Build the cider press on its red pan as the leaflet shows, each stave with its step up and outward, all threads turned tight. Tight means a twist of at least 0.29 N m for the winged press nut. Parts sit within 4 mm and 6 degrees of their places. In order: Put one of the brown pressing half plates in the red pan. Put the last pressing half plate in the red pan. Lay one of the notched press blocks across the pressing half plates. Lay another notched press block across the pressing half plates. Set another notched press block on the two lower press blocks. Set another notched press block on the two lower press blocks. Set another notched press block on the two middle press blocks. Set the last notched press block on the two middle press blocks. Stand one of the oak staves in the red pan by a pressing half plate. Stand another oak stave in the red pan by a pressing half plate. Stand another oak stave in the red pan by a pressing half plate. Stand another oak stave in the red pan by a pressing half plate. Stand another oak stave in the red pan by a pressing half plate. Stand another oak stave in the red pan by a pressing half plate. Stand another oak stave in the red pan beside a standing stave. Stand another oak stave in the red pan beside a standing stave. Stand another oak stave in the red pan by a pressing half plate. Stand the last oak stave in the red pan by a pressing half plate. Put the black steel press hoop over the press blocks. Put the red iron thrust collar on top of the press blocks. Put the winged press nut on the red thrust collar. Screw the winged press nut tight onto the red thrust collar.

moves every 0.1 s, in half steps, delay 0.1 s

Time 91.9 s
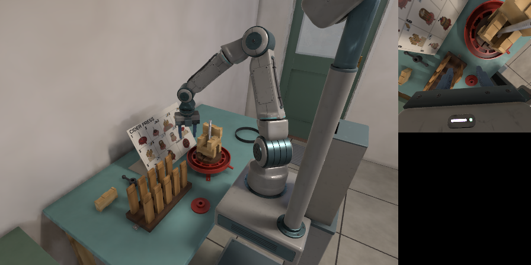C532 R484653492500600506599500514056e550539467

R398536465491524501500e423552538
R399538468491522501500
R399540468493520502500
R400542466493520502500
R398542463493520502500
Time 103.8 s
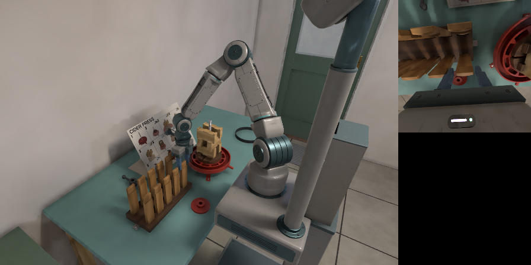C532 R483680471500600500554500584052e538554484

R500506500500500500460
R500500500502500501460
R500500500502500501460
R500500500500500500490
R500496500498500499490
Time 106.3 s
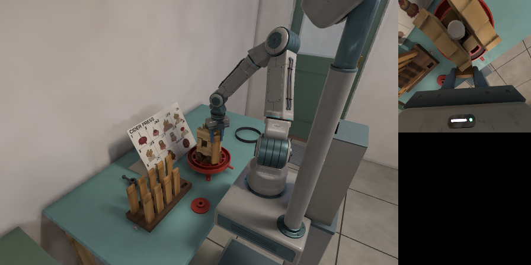C532 R524664501500600500593500536040e574540471

hold
hold
hold
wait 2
R497506501
R497510501
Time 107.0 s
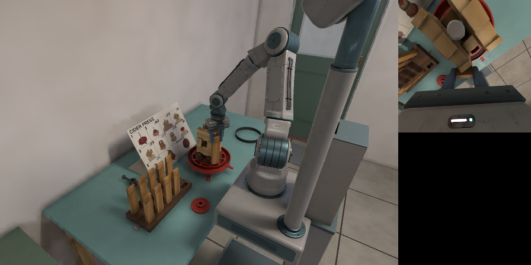C532 R524664501500600500593500536040e574540472

R499508502
R500504500
R500508500500502500500
R500512500
R500518500
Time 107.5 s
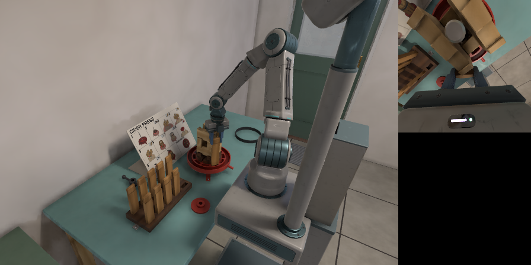C532 R523667501500600500593500535040e573541474

R500520500
R500522500
R500520500
R500512500
R500504500
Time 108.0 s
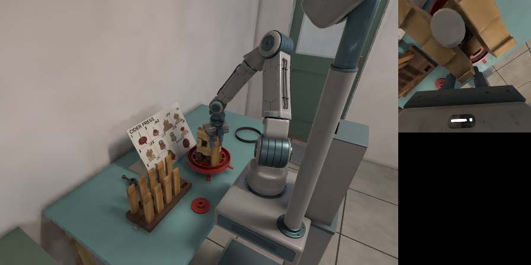C532 R523672501500600500594500535040e571543477

hold
hold
R500504500498500499510
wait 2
R501504498
hold
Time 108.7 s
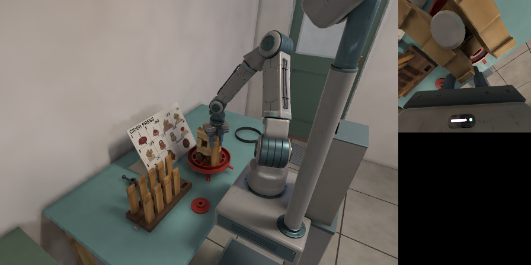C532 R523672501500600500593500535040e571544478

hold
hold
hold
R500490500
R500474500e516490482
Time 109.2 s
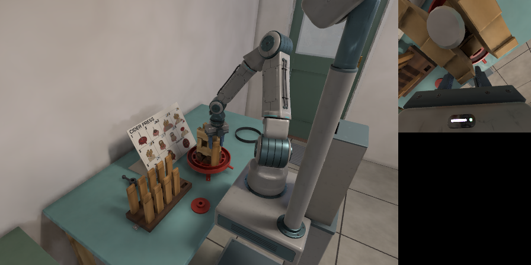C532 R523673501500600499594500535050e571544478

R500458500e522482471
R500450500e520478464
R493452489500498500500
R480462471500496500500
R462474448500488500500
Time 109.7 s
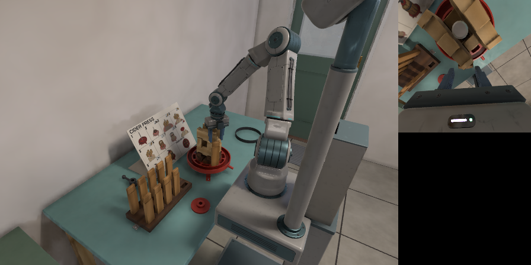C532 R522661499500600500593500536050e574539470

R444484432500476500500
R430496430500466500500e466500502
R421508433500460500500e458512527
R416516435499458502503e446520537
R413516437499460502500e439524535
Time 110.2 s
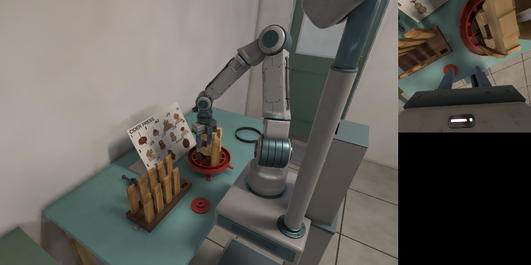C532 R505660482500600500580500560050e566538467

R413514437500466500500e431526531
R415514437500470500500
R418512436500476500500
R425512438499480502500
R439512449499484502500
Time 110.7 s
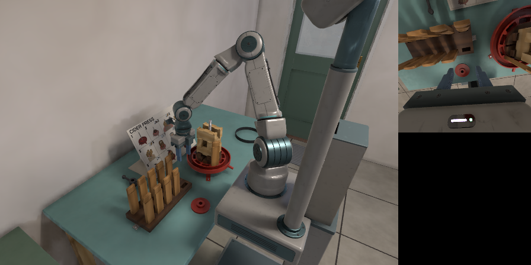C532 R482663465501600500559499580053e547544474

R460514466500490500500e458520508
R480518483e472518510
R494526494
R498524499
R501514498
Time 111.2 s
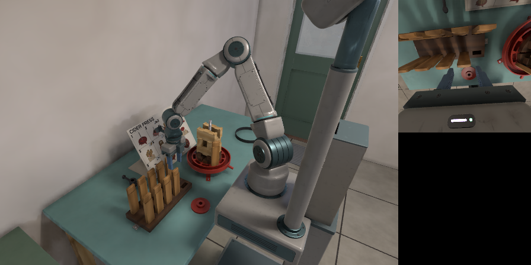C532 R474669458500600500554500584053e536549476

hold
hold
hold
R500512500
R500526500
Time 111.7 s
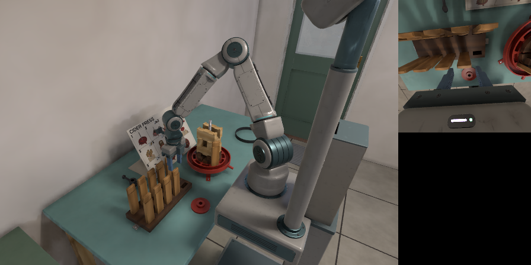C532 R474670458500600500554500584053e535550477

R501540498
R502546501
R503540499
R500528500
R500514500
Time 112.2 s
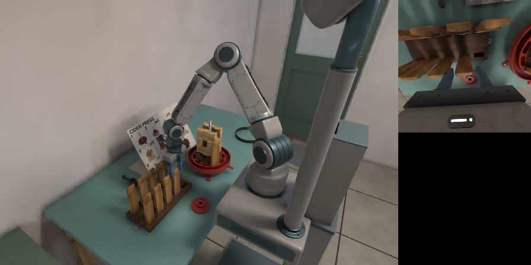C532 R475679458500600500554500584053e528554478

R500504500499500502460
R500500500500500500460
R500500500500500500460
R498500499500500500490
R500496500500500500490e505502506
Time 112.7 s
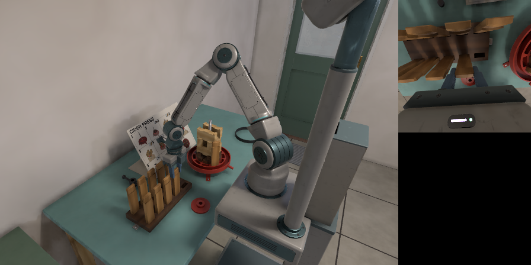C532 R475681458500600500554500584040e527555478

R500480500500500500490
R500464500
R501456503
R501458503500506500500
R505466512500524500500
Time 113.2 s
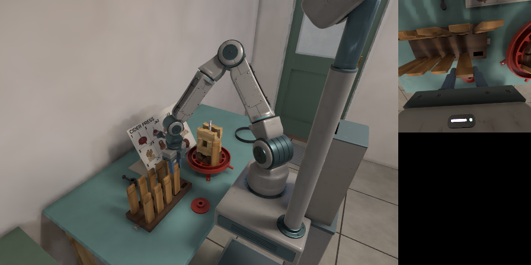C532 R475674458500600500555500584040e531552478

R507472523500542500500
R512474535500560500500e527480488
R513472544500570500500
R515472551500576500500
R514472555500576500500
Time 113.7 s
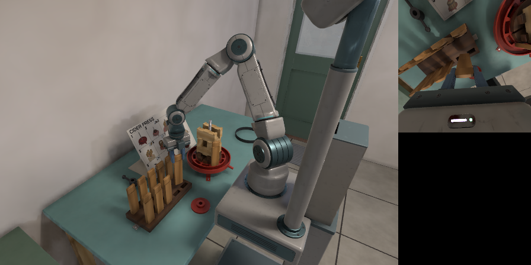C532 R477666467500600500588500547040e538546473

R512470561500576500500e524484484
R511470564500576500500e520488490
R511472571501576498500e517490493
R511472577503576499500e513494493
R511474585502576501500
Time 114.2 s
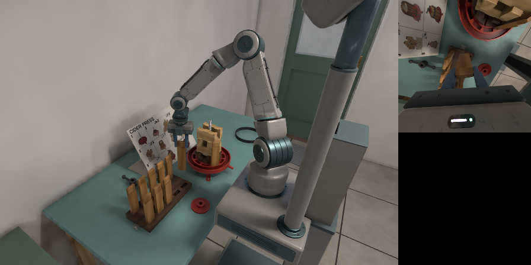C532 R481658484500600500597500477040e544542470

R513476592500576500500
R518482596500576500500
R522490597502576501500
R529502587502576501500e501512523
R535512574500576500500e501514523
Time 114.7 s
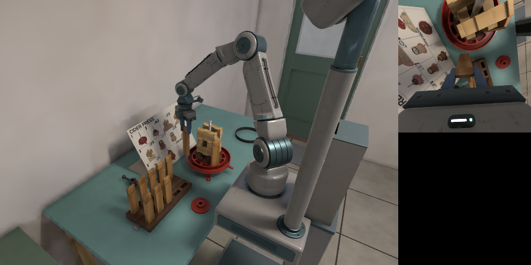C532 R485654509500600500558500419040e546543471

R540522553501572498500e500510515
R536528530503562499500
R527528513502542501500
R517526505500522500500
R510526501500510500500
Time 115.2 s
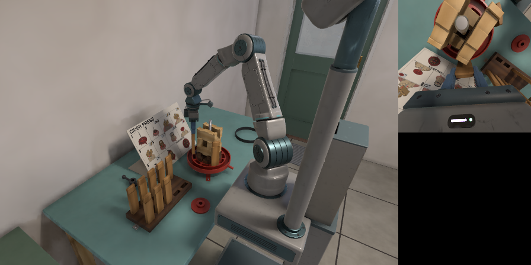C532 R494660519500600500508500400040e546545475

R504524499
R503516499
hold
hold
hold
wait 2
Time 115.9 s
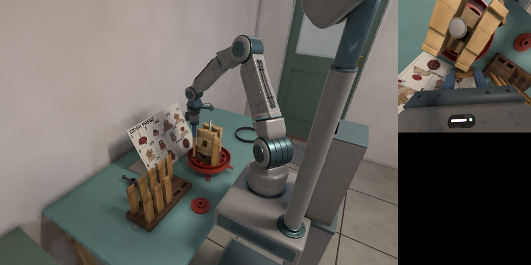C532 R495664519500600500505500400040e545546477

hold
R501504498
R501508496
R501508496
R501504498
R500506500
R500512500
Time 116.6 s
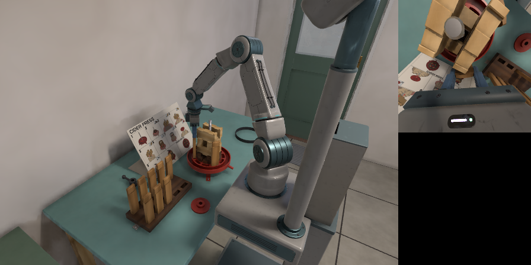C532 R495666518500600500505500400040e544547477

R500518500
R500520500
R502522501
R502520501
R500512500
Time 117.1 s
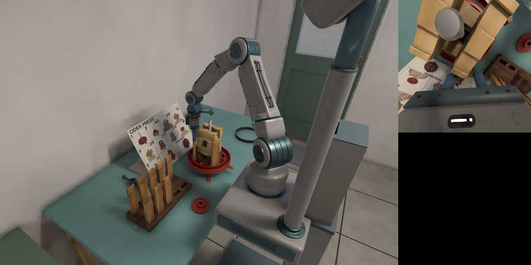C532 R495670518500600500505500400040e542549480

hold
hold
R500504500498498499510
hold
R500504500500500500500
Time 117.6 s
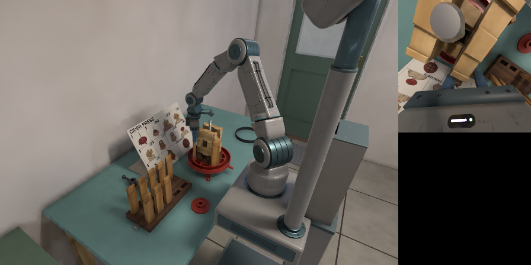C532 R495672519500600500506500400049e542550480

hold
R501490498
R500472500
R500456500e519482485
R500448500
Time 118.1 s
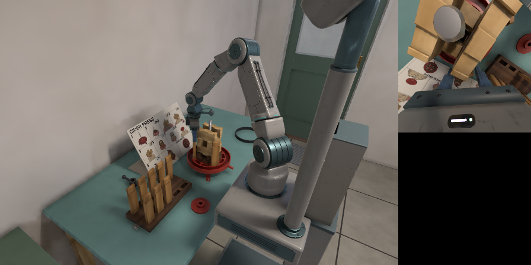C532 R495670518500600500506500400050e543549479

R499456497500488500500
R494466494500468500500
R491476489500450500500
R488480484500436500500
R486484479498428499503
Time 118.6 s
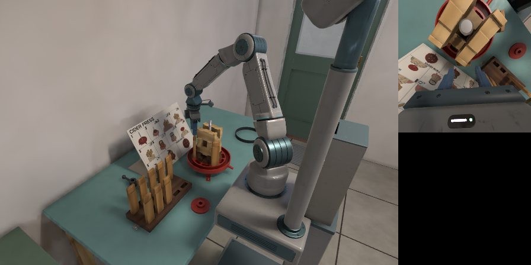C532 R494659517500600500527500404050e547544475

R483486476498424499500e515500507
R477490474500424500500e512502508
R474494469500426500500e506504506
R465498459500426500500
R453504451500426500500
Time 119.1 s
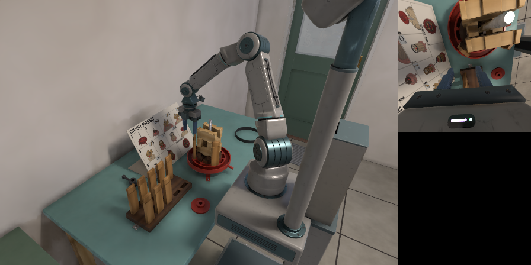C532 R489656510500600500582500443053e550544476

R444512444500426500500
R443520442498426499500e472522521
R447522443497426501500e473524525
R454518452499426502500e476524522
R461516456500426500500e479524521
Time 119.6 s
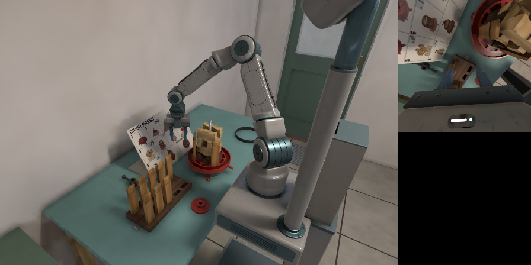C532 R475660496500600500600500510053e544549480

R466514462500426500500e481526521
R469514467499428502500e483524522
R472512468500430500500e483526522
R479512474500440500500
R485514483500458500500
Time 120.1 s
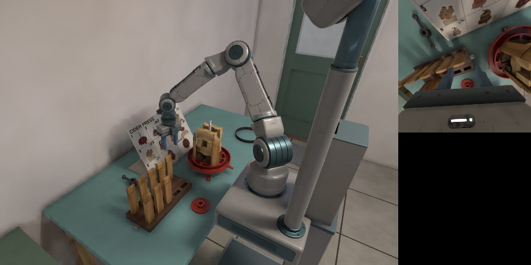C532 R466663486500600500571500571053e538555485

R494520492500476500500
R499528497
R501526498
R498514499
hold
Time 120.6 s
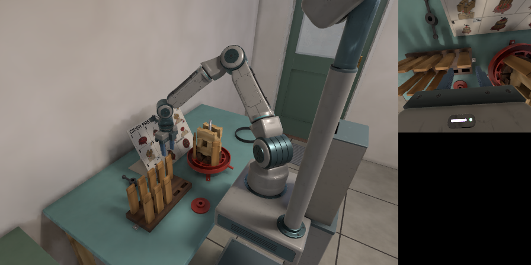C532 R464669483500600500554500584053e535559488

hold
hold
R502512501
R501526498
R499538497
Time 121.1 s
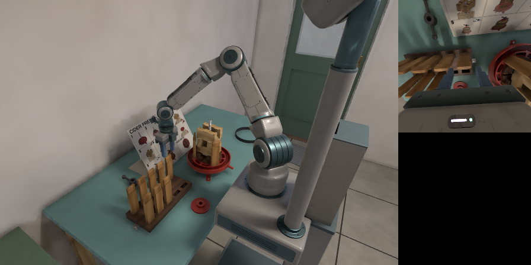C532 R464671484500600500554500584053e534560488

R500546500500498500500
R500540500
R500528500e492518512
R500514500e498512508
hold
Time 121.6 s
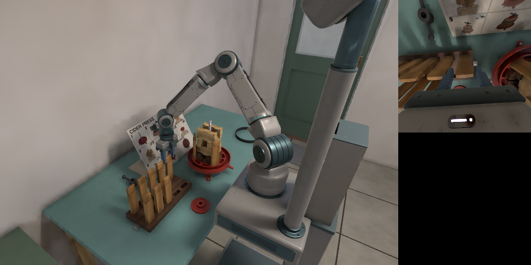C532 R464681483500600500554500584053e530565491

hold
R498500499500500500460
R500500500500500500460
R500500500500500500460
R500500500500500500490
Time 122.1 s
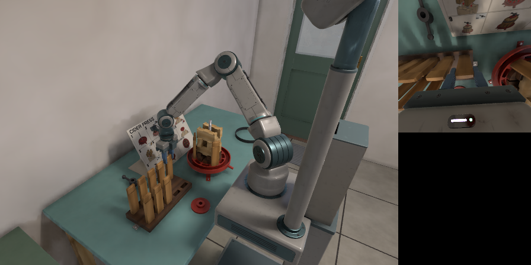C532 R464681483500600500554500584040e530566491

R500496500500500500490
R500482500499500502490
R500466500
R502456501500500500500
R506454500
R525460495500498500500
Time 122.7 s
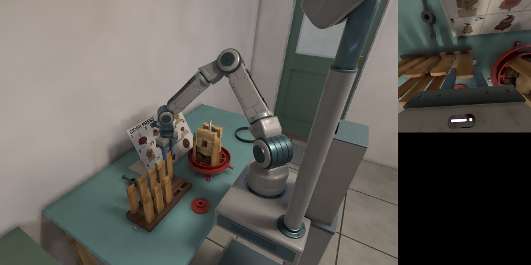C532 R464675483500600500554500584040e533562489

R549466492500496500500
R576466491500494500500e566458485
R594466494500492500500
R604466497498490499500
R605468500499488497500
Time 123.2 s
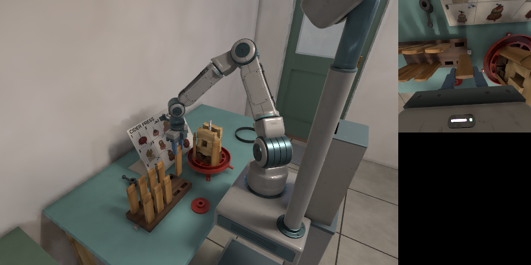C532 R479665482499600501550500587040e548551484

R606472504501488498500e591460460
R606474509500488500500
R606476515498486499500
R605478519498486499500
R603480524500484500500e590486453
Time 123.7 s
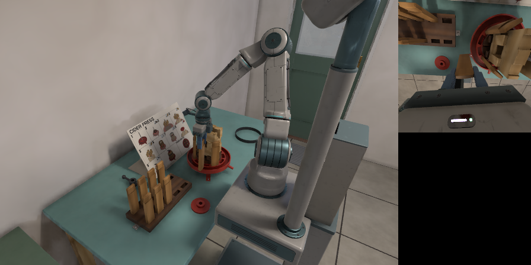C532 R508658483499600500540500592040e572540472

R602480530501484498500e592496460
R601484540501482498500
R596488549500480500500
R585494563500476500500
R569500579501474498500
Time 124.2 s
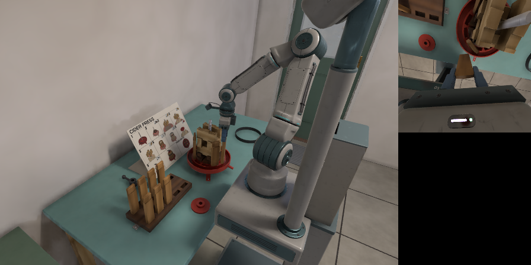C532 R535653492499600500524500597040e597540462

R538512592501472498500e544550554
R506522599500472500500
R476528589500476500500
R461528569501484498500
R464526541503490499500
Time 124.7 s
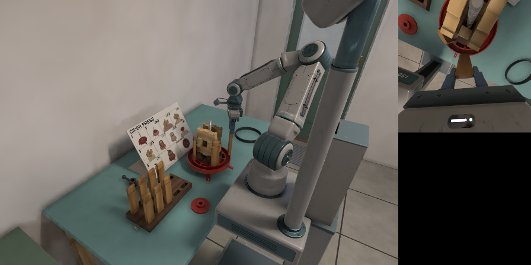C532 R544656513499600499501501600040e607553476

R477524520
R489524507
R493524502
R496516499e500512513
R498506499e503508505
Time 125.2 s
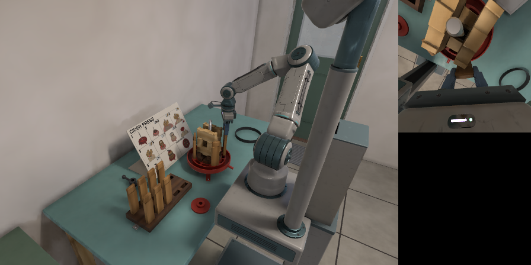C532 R537664521500600500495500600040e602558485

hold
hold
hold
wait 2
R496504499
R494508498501498498500
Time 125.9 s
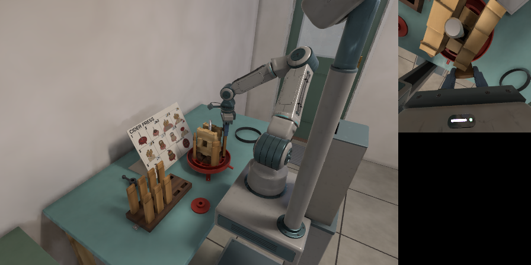C532 R537664521500600500495500600040e603559486

R496508501
R498504499
R500506500
R500512500
R500516500
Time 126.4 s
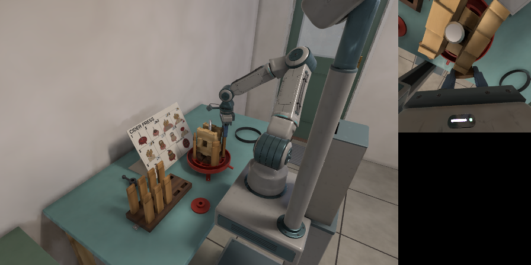C532 R536666521501600500494500600040e601560487

R500520500
R501522498
R498522499
R500514500
hold
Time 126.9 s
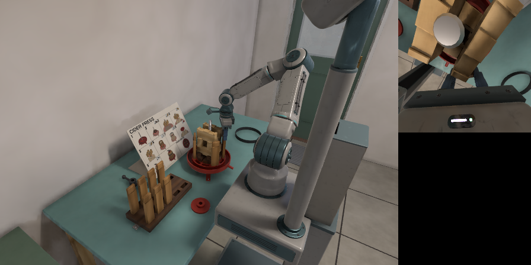C532 R536672521501600500494500600040e600562490

hold
hold
R500504500500500500510
hold
hold
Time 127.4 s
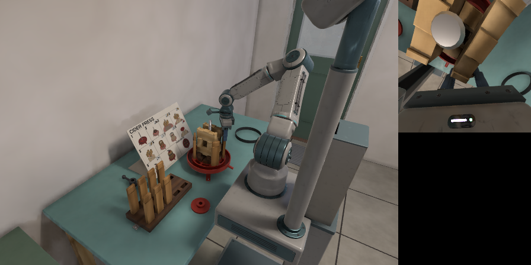C532 R536672521500600500494500600050e600562490

hold
R500494500
R500480500
R500462500e510486482
R501436498e512474470
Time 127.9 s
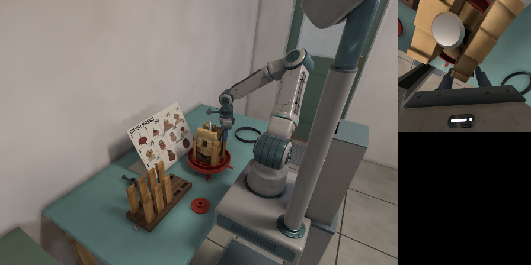C532 R536671521500600500494500600050e600562489

R497414495500502500500e510462457
R490408480500510500500e500452448
R480416462500518500500e488450444
R461442444498528499500e471452453
R443470429498534499503e452456466
